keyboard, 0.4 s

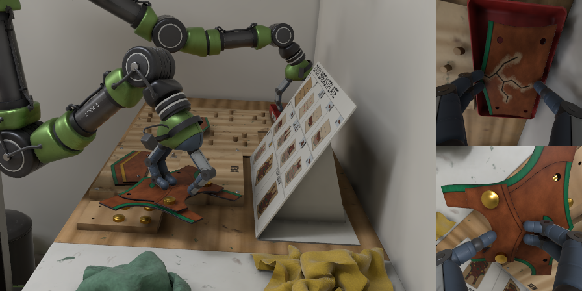R -52 402 871, 3 100 -3, -81 4 59, 39, tips 0 -28 129, 12 29 131, -12 28 131. L 269 426 1610, 0 100 0, 100 0 5, 84, tips 0 51 145, 12 -50 146, -12 -51 146. Base. Camera 453, 1 33 94, 100 -4 0

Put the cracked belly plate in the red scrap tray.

R> x15 L> f9 s1 x15
